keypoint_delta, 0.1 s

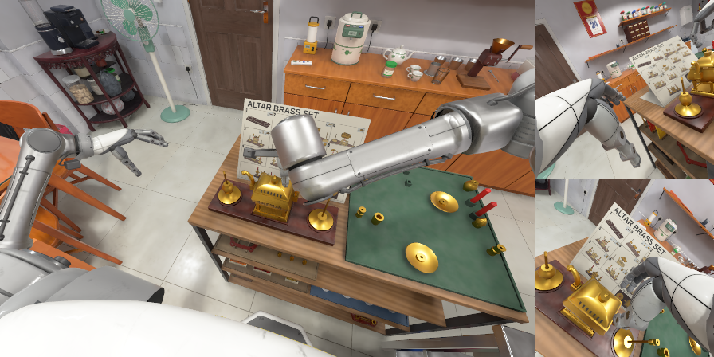R 50 440 379, 0 100 -1, 15 1 99, 53, tips 13 16 134, 25 86 136, 7 85 135, -11 44 71. L -372 479 473, 44 89 13, -55 38 -74, 104, tips 9 10 133, 25 -112 135, 6 -113 135, -11 -113 131. Base. Camera 656, 0 78 63, 100 0 0

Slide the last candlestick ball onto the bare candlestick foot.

R554502484497499494508500502t500500500i500500500r501500499 L500500500500500500500500500 B500500500
